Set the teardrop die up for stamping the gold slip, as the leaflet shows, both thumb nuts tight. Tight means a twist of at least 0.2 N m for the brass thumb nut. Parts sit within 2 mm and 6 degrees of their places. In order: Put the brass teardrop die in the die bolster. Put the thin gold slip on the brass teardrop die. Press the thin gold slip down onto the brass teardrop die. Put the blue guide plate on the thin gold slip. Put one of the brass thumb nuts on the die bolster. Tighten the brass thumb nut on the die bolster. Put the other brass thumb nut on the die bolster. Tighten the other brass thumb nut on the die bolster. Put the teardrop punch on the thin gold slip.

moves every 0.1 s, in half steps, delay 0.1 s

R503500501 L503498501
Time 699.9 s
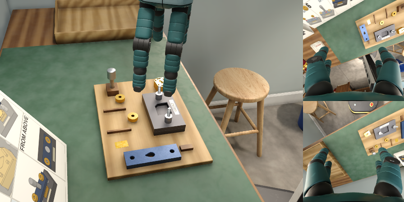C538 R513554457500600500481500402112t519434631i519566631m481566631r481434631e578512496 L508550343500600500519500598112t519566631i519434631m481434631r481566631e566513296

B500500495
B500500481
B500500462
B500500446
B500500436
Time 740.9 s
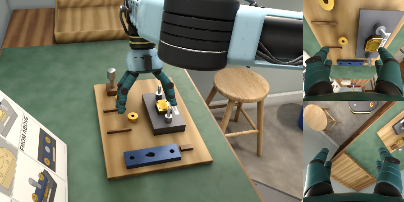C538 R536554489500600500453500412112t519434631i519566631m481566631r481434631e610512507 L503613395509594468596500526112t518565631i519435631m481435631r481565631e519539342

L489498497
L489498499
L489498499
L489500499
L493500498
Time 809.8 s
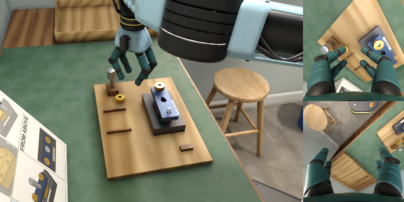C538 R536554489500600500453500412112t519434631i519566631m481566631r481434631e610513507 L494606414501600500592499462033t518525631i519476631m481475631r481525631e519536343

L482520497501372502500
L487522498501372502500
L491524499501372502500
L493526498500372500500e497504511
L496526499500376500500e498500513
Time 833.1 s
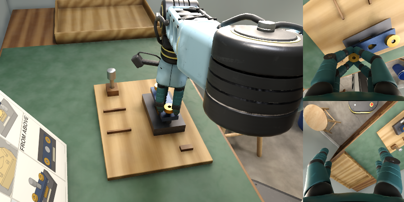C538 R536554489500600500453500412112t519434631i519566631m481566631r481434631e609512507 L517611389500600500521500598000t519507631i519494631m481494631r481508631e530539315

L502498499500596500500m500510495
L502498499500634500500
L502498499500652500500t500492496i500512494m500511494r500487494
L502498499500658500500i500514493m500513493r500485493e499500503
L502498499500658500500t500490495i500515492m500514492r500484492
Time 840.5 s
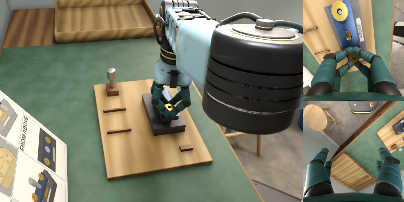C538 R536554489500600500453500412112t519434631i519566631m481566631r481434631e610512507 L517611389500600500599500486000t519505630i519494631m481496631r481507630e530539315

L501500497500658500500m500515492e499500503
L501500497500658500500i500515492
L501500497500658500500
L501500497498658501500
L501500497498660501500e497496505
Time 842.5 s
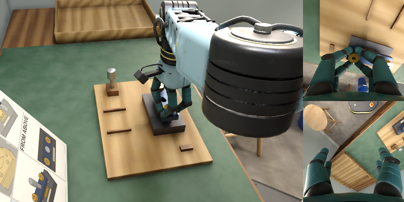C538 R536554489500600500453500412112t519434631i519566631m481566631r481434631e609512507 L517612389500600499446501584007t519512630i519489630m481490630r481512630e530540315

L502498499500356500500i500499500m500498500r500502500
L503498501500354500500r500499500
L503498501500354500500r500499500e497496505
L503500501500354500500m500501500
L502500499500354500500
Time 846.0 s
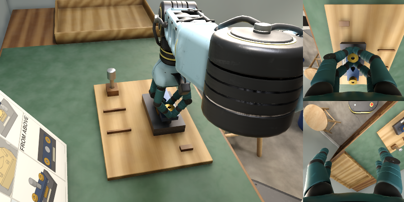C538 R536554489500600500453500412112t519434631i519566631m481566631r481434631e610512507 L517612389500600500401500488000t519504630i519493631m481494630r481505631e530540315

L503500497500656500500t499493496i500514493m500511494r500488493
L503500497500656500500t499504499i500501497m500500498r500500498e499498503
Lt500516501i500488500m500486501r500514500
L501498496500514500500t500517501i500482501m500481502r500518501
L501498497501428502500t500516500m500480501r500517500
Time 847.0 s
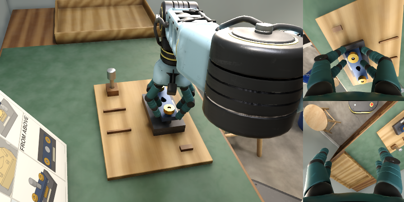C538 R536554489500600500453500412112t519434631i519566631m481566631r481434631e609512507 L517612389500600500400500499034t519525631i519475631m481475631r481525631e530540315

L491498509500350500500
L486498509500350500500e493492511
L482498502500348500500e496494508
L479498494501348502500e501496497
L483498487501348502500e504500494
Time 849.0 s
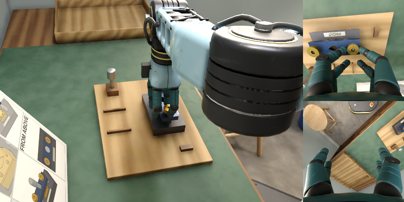C538 R536554489500600500453500412112t519434631i519566631m481566631r481434631e610512507 L512611388500600500516500401024t519518632i519478631m481485631r481516631e530539315

Li500501500m500506500r500495500
Lm500506500r500495500
Lm500506500r500495500
Lm500505500r500495500
Lr500495500
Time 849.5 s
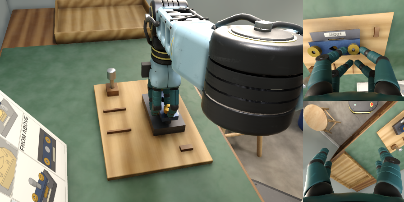C538 R536554489500600500453500412112t519434631i519566631m481566631r481434631e610512507 L512611388500600500516500401026t519520632i519479631m481493631r481509631e530539316

Lt500498499i500501499m500502499r500499499
Lt500489496i500515495m500515492r500487493
Lt500480492i500528488m500527483r500475485
Lt500475488i500535481m500533475r500468477
Lm500532476
Lt500477489
Lr500469478
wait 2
L503498501500508500500
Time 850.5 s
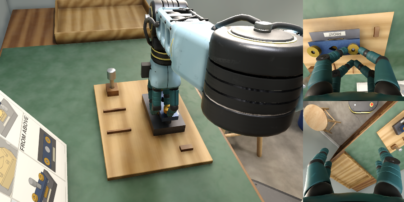C538 R536554489500600500453500412112t519434631i519566631m481566631r481434631e610512507 L512611388500600500516500401020t519517630i519481630m481497630r481506630e530539316

L503498503500524500500
L503498508500538500500
L503498508500546500500
L503498508500548500500e494494513
L504498507500550500500e495492510
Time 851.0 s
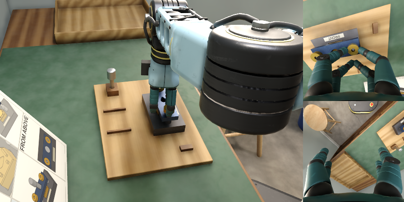C538 R536554489500600500453500412112t519434631i519566631m481566631r481434631e610512507 L512611389500600500496500400020t519517630i519481630m481497630r481506630e529539316

L504498507500550500500
L504498507500550500500
L506498506500550500500
L506498506500550500500
L506498506500550500500
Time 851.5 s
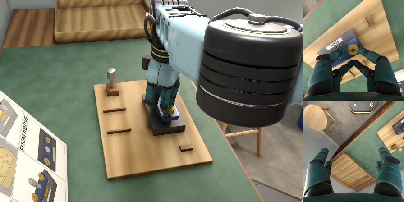C538 R536554489500600500453500412112t519434631i519566631m481566631r481434631e610512507 L513611391500600500462500407020t519517630i519481630m481497630r481506630e528539317

L508498506498550501500
L508498506498550501500
L508498506500550500500
L509498503500550500500e497496505
L509496503500550500500e497494505
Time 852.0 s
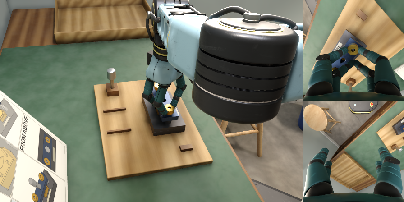C538 R536554489500600500453500412112t519434631i519566631m481566631r481434631e610512507 L513611392500600500433500426020t519517630i519481630m481497630r481506630e528539319

L509496503500550500500e497496505
L509498503500550500500e497496505
L509498501500550500500
L511498501500550500500
L511496501500550500500
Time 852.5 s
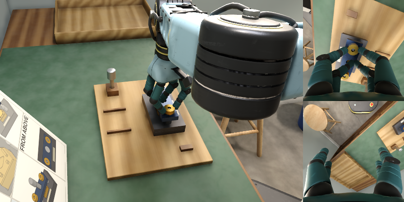C538 R536554489500600500453500412112t519434631i519566631m481566631r481434631e610512507 L515611393500600500412500453020t519517630i519481630m481497630r481506630e527538319

L511496501500550500500
L510498499498550501500
L510498499498550501500
L512498498498552501500
L511498496500552500500
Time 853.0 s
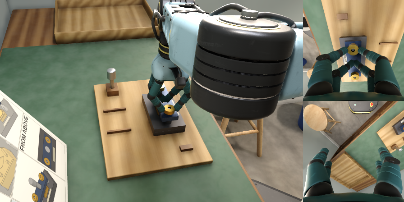C538 R536554489500600500453500412112t519434631i519566631m481566631r481434631e610512507 L516611394500600500401500487020t519517630i519481630m481497630r481506630e527539320

L511496496500550500500e501496497
L511496494500550500500e502494499
L511496494500550500500
L509498495500550500500
L509498495500544500500
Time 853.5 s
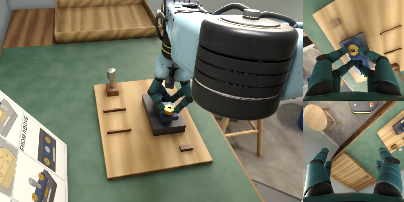C538 R536554489500600500453500412112t519434631i519566631m481566631r481434631e610512507 L518611393500600500402500522020t519517630i519481630m481497630r481506630e527538319

L507498496500534500500
L505498496498526501500
L505498496498520501500
L502498499500496500500
hold
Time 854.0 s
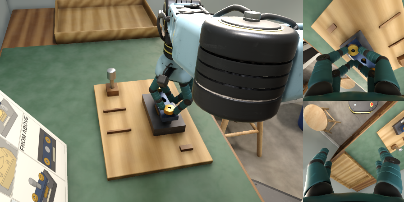C538 R536554489500600500453500412112t519434631i519566631m481566631r481434631e610512507 L519611393500600500409500542020t519517630i519481630m481497630r481506630e528539319

hold
Lt499478490i500535480
hold
L502498499500504500500
L504498499500514500500
L506498498500524500500
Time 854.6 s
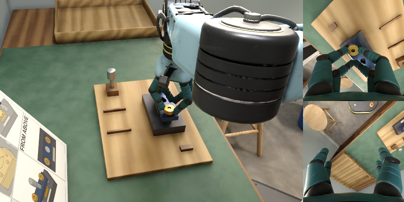C538 R536554489500600500453500412112t519434631i519566631m481566631r481434631e610512507 L519611393501600500407500537020t519517630i519481630m481497630r481506630e528539319

L506498498501522502500
hold
hold
L502498499500504500500
hold
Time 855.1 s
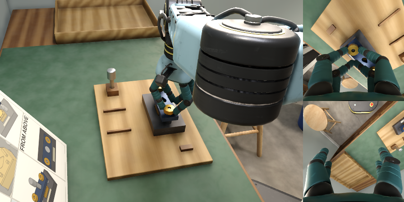C538 R536554489500600500453500412112t519434631i519566631m481566631r481434631e610513507 L519611393500600500411500546020t519517630i519481630m481497630r481506630e528539319

hold
L504498499500504500500
L503498497500512500500
L505498496500522500500
L505498496500522500500
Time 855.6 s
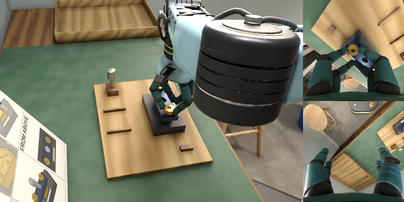C538 R536554489500600500453500412112t519434631i519566631m481566631r481434631e610513507 L519611393501600500413500549020t519517630i519481630m481497630r481506630e528539319

hold
hold
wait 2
Lt499489496i501519492m500517490r500483491
Lt499500500i500499500m500499500r500499500
Lt500502500i500498500m500498500r500502500
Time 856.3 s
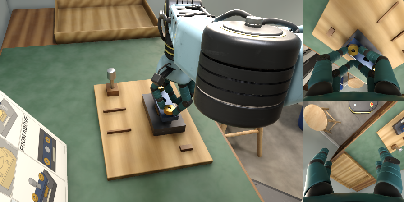C538 R536554489500600500453500412112t519434631i519566631m481566631r481434631e610512507 L520611393501600500417500556021t519518630i519481630m481496631r481507630e528539318

L502500499t500504500i500496500m500496500r500504500
Lt500508500i500492500m500487500r500514500
Lt500509500i500492500m500483500r500514500
Lt500503500i500498500r500511500
Lt499498500i500503500r500506500
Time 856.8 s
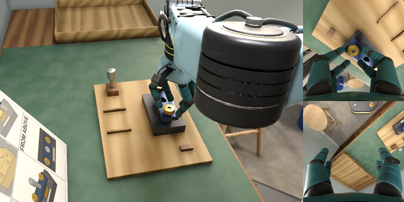C538 R536554489500600500453500412112t519434631i519566631m481566631r481434631e609513507 L520611393501600500417500556039t519527631i519472631m481482631r481520631e528539318

Lm500496500
hold
hold
L501474502
L496452506t500501500i500499500m500499500r500502500
L473438528e491468528
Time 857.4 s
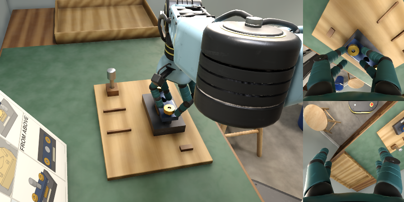C538 R536554489500600500453500412112t519434631i519566631m481566631r481434631e609513507 L520611393501600500417500556032t518524631i519476631m481476631r481524631e528539318

L449444549498498501500
L425462573
L413480586498496501500
L406492592501496502500
L405498593501496502500e469496609
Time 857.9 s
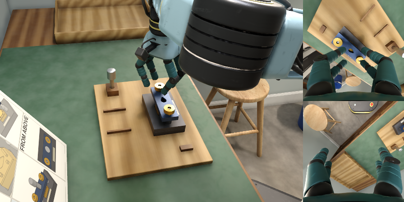C538 R536554489500600500453500412112t519434631i519566631m481566631r481434631e609513507 L509601402501600499417501555034t518525631i519475631m481475631r481525631e524534329

L405500593e475504614
L406500591501496504500e482508616
L412504584e487516614
L422506577501496504500e495520605
L441516558e499524585
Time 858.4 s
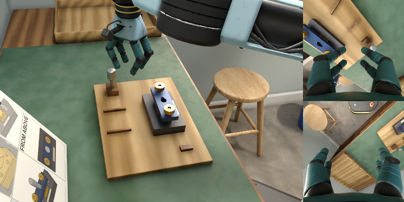C538 R536554489500600500453500412112t519434631i519566631m481566631r481434631e610512507 L490601421501600499415502553034t518525631i519475631m481475631r481525631e519534351

L460524539e501522561
L479524520e501520534
hold
hold
hold
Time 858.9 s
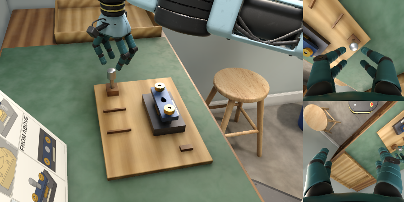C538 R536554489500600500453500412112t519434631i519566631m481566631r481434631e610512507 L481605429501600499415501552034t518525631i519475631m481475631r481525631e519538363

hold
hold
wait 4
L501508497
L501518497
L501526496
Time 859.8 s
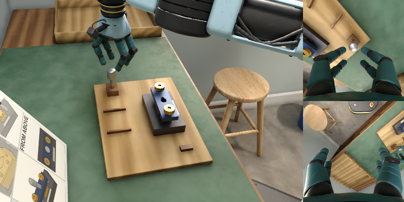C538 R536554489500600500453500412112t519434631i519566631m481566631r481434631e610512507 L481606429500600499415500552034t518525631i519475631m481475631r481525631e519538363

L501528497
L503524497
L504518499500500500500
L504512499
hold
